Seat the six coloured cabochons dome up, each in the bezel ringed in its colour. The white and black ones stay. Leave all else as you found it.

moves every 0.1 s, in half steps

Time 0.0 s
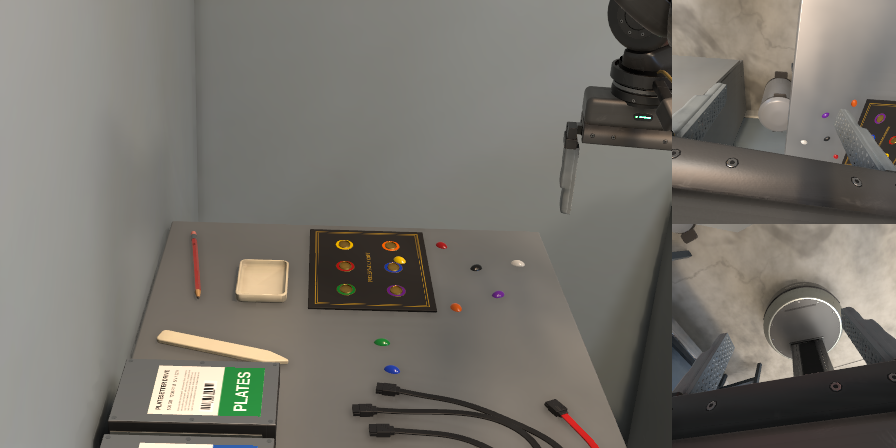C525 R699619509500600500599500485110e743522465 L579614513500600500401500515110e561533454

L500500500500500500460
L492502499500506500460
L477504499500516500460e505488490
L449508497500536500460e502488485
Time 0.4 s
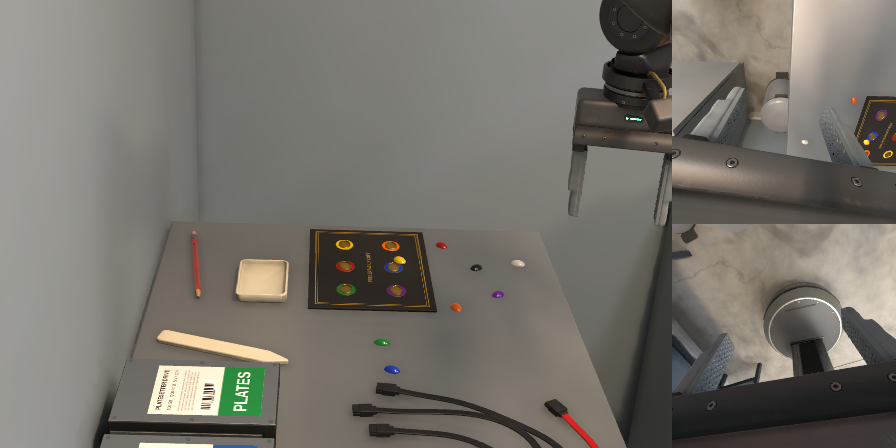C525 R699619509500600500599500485110e742522465 L576615513500600500403500523070e561533454

L419512496500556500460e493498483
L400518495500568500460e486510483
L393520496500572500473
L393520496501574502500
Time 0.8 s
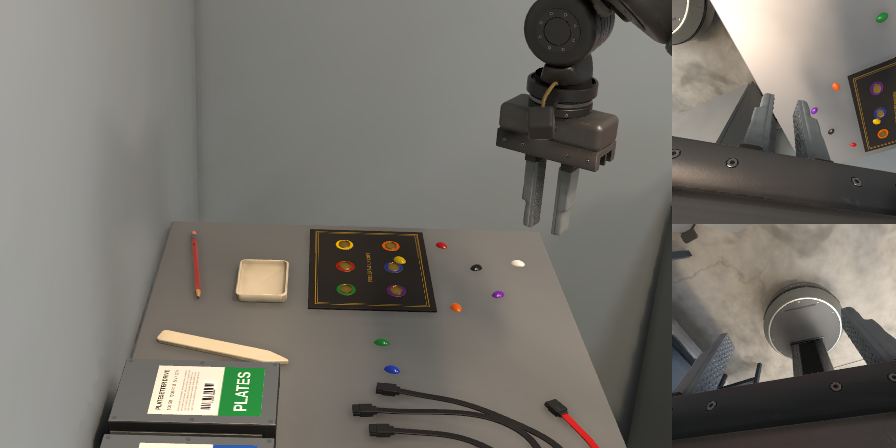C525 R699619509500600500599500485110e742522465 L558618512501600500420501560022e559534451

L396520493501574502500e487516501
L396520493501574502500e488518508
L394524494500574503500
L393526496500574503500
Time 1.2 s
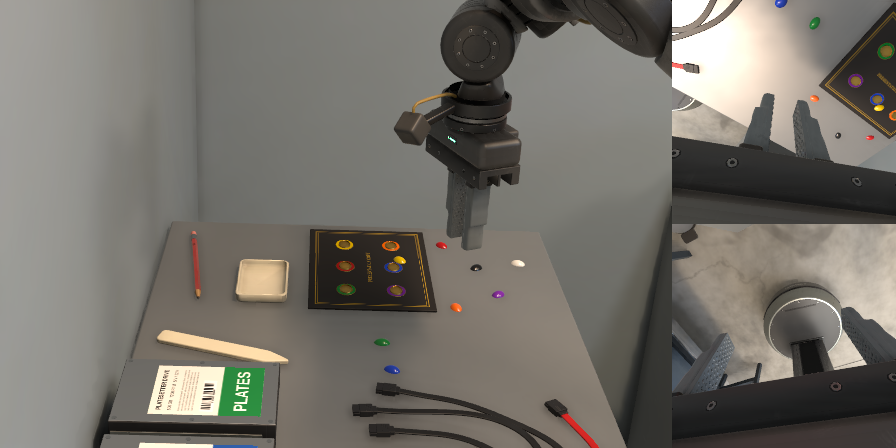C525 R699619509500600500599500485110e742522465 L534623511501600500466500594022e557537452

L394528494501574502500
L408524495501562502500
L434522497501546502500
L463514498500526503500
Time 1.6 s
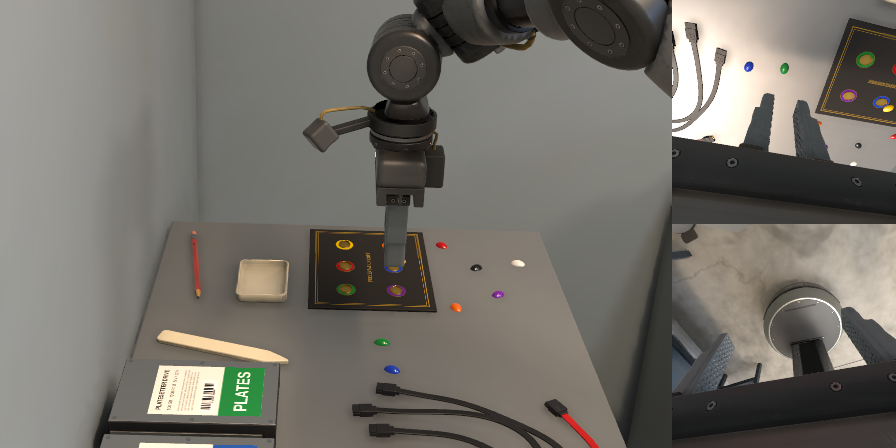C525 R699619509500600500599500485110e742522465 L518628510500600500505500600022e557541458

L486506499
L497500500500502500500
hold
hold
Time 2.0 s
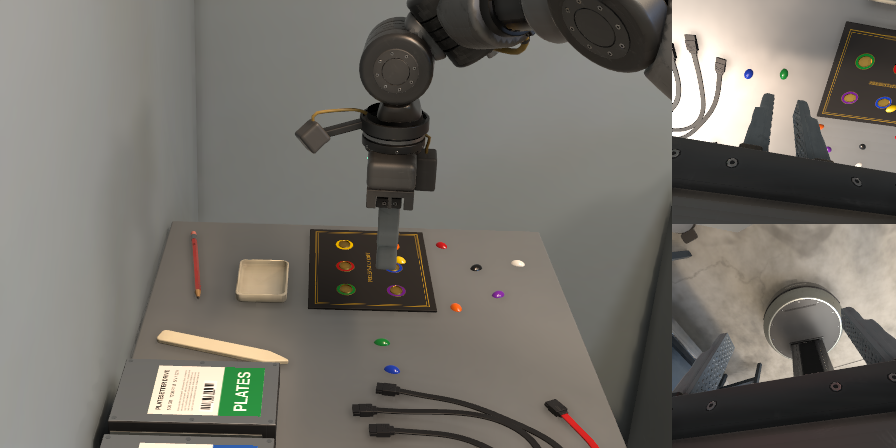C525 R699619509500600500599500485110e742522465 L517628510500600500507500600022e557542459

L500502500
R502510499e500510500 L502510499e502508499
R502526499e500526500 L503524500e502524499
R502542499e501542502 L501540502e499540498
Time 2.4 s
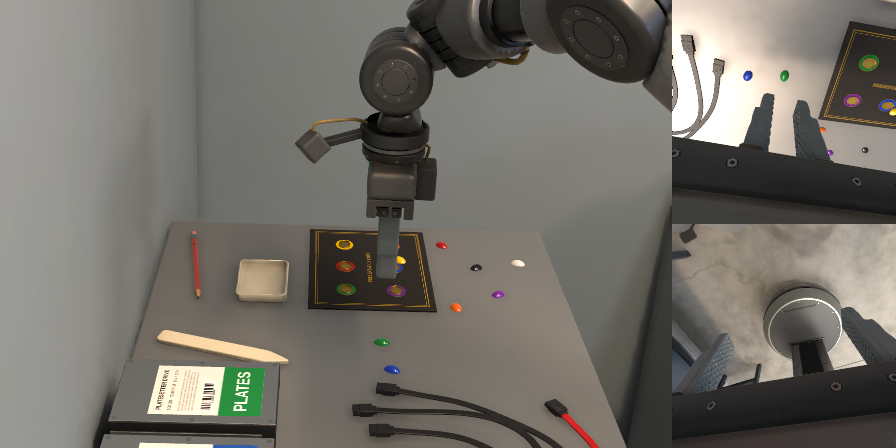C525 R699623509500600500599500485110e742524465 L517632510500600500507500600022e557544459

R500554500e501548504 L500554500e496550498
R498554501e498548504 L500556500e496550498
R500548500e498546501 L500548500e499546498
R502542499e500544500 L500542500e500542500
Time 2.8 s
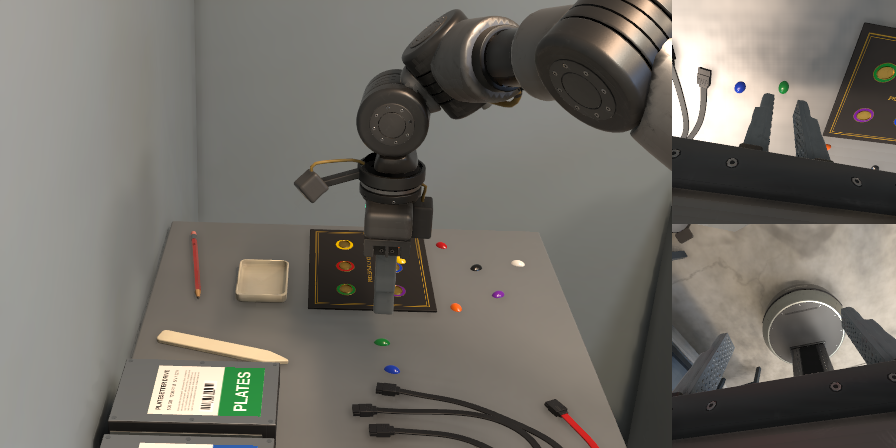C525 R699633509500600500599500485110e742534465 L517643510500600500507500600022e556554459

R503540500e502542499 L502538499e502540499
R500540500e500542497 L502538499e502540499
R500530500e500538494 L500530500e506538500
R500514500
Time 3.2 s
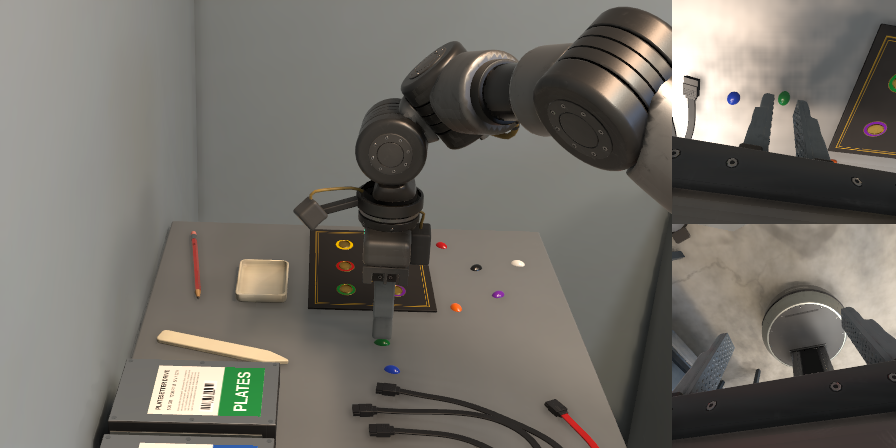C525 R699641509500600500599500485110e742542465 L517650510500600500507500600022e557562459

hold
hold
R502502499
hold
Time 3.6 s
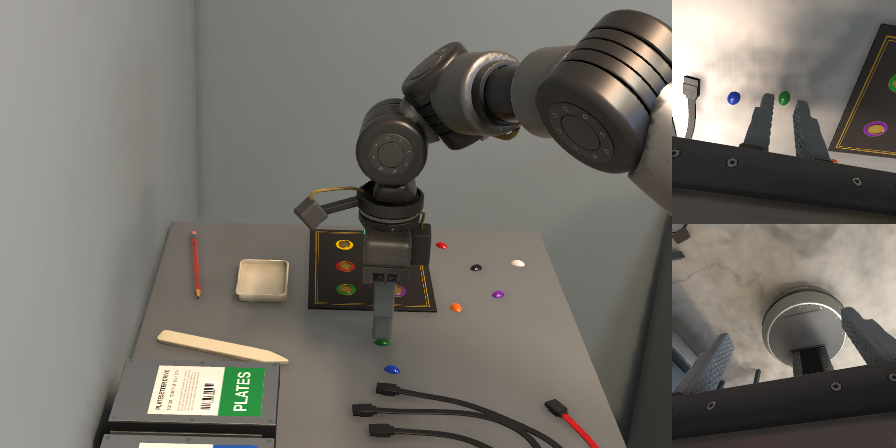C525 R699640509500600500599500485110e743543465 L517649510500600500507500600022e557563459

hold
L500502500
L500506500501502502500
L501512502501504502500
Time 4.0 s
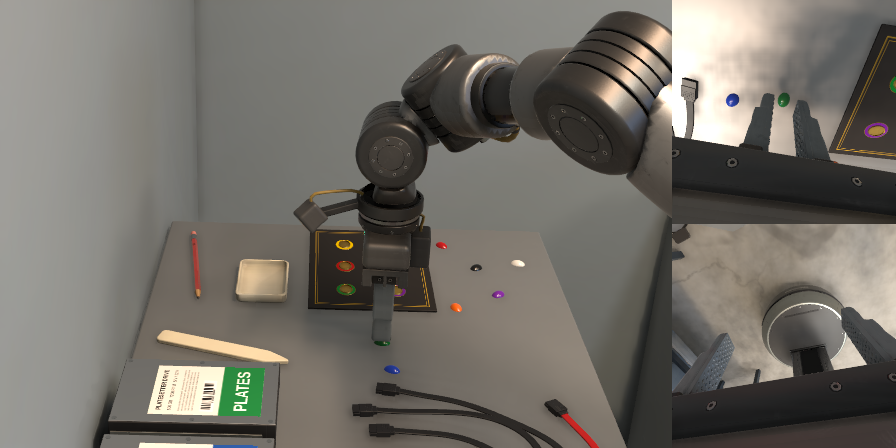C525 R699640509500600500599500485110e743543465 L517650510500600500508500600022e557563459

L501514502500506500500
L500512500
L500510500500504500500
L502510499
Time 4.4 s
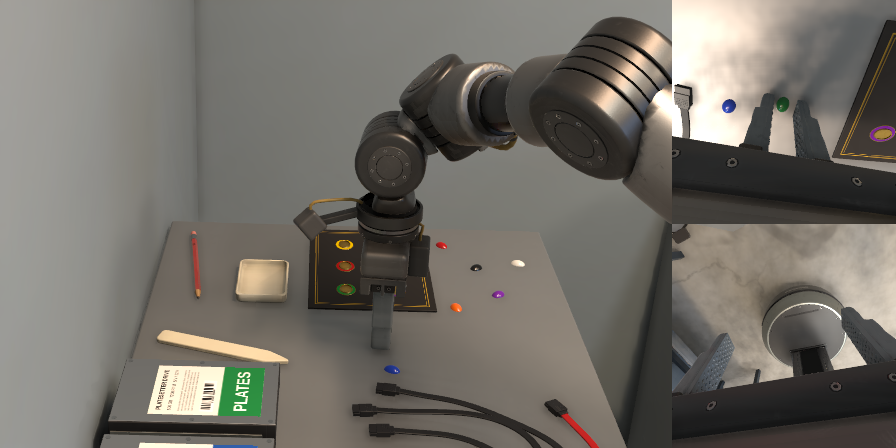C525 R699641509500600500599500485110e743543465 L517653510500600500511500599022e556564459

L502512499
L500512500
L500500500
hold
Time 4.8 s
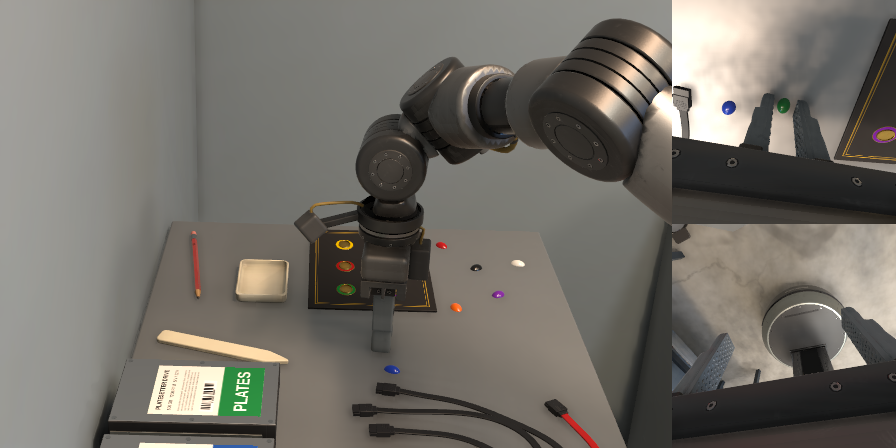C525 R699640509500600500599500485110e743543465 L517653510500600500511500599021e556565459

hold
hold
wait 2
L500500500500500500491
hold
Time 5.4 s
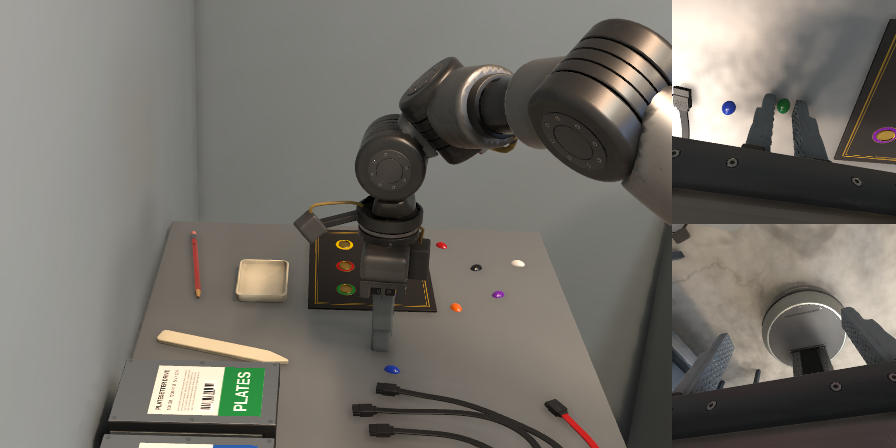C525 R699640509500600500599500485110e743543465 L517653510500600500511500599013e556565459

hold
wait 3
L500496500
L500492500500502500500
L498486507500510500500
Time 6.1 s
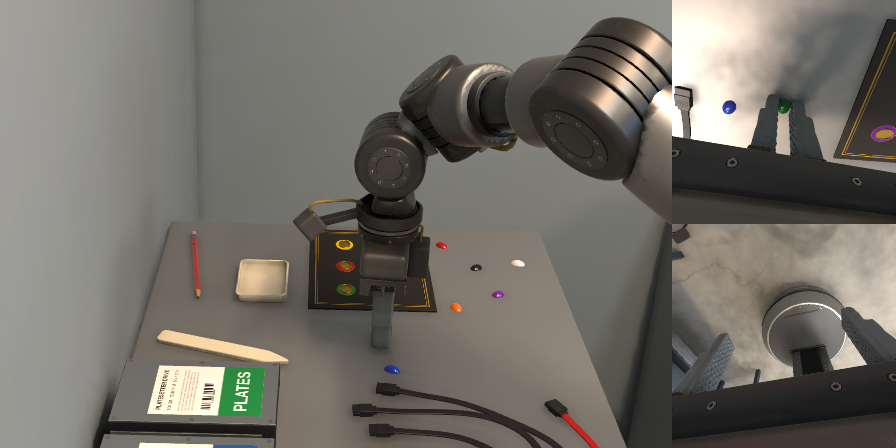C525 R699641509500600500599500485110e743543465 L517653510500600500512500599013e556564459

L496482517500522500500
L491478529500542500500
L487478540498560501500
L486482547498570501500
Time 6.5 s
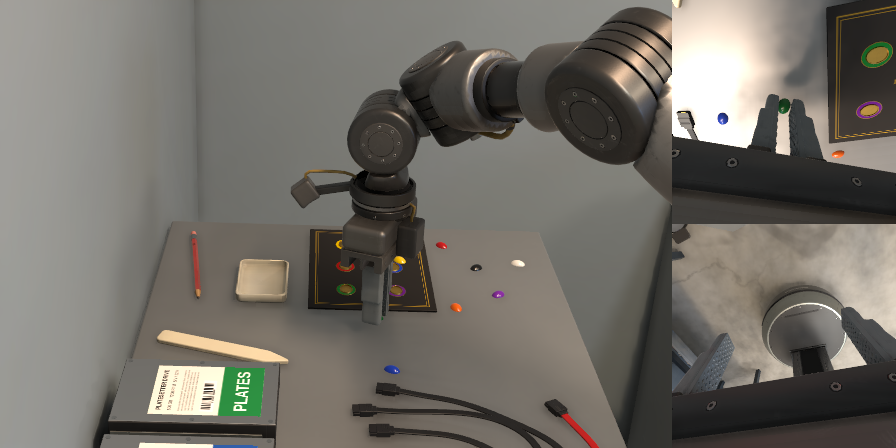C525 R699640509500600500599500485110e743543465 L515648517500600500543501590013e560564466

L484486549500572500500
L484492549502572499500
L483494550502572499500
L484500549500572500500
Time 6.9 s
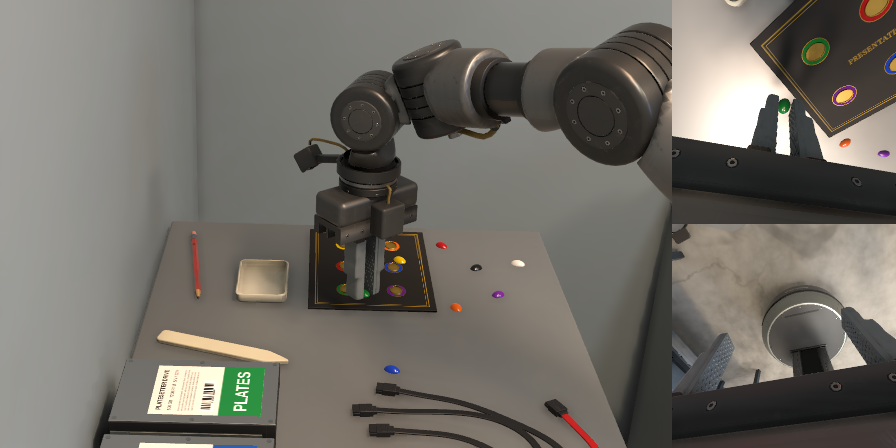C525 R699640509500600500599500485110e743543465 L511647527500600499582500557013e565569477

L484504549501572502500
L484510549501570502500
L484514546502568499500
L486518536502554499500
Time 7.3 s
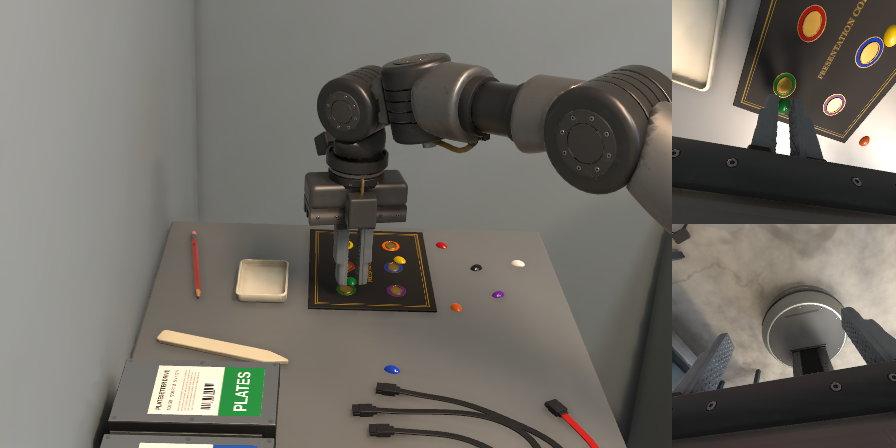C525 R699641509500600500599500485110e743543465 L509649537500600499599500512013e565580484

L490518525502536499500
L495510512501518502500
hold
hold
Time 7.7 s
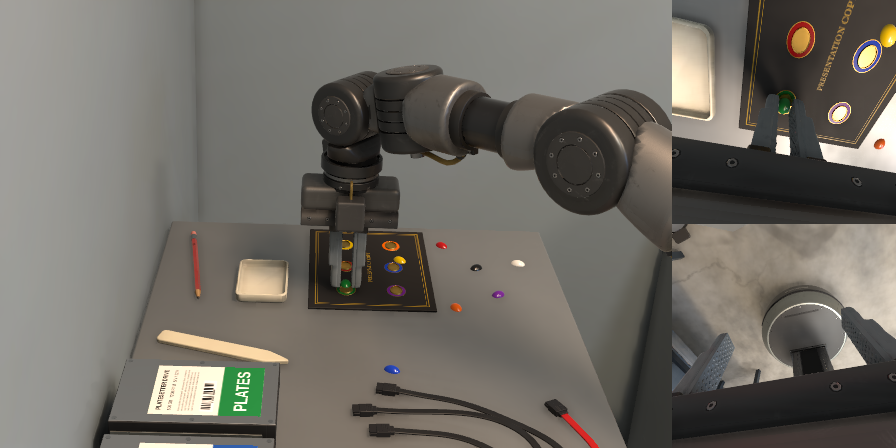C525 R699640509500600500599500485110e743543465 L507651539499600499600501500013e564586486

hold
hold
L500506500
L501510502502500499500
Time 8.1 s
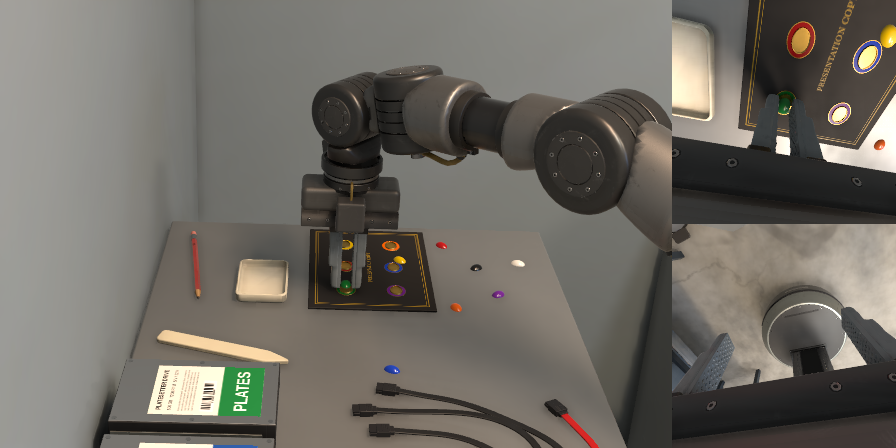C525 R699641509500600500599500485110e743543465 L508651539499600500600501500013e564586486

L502508499
L500504500
hold
hold
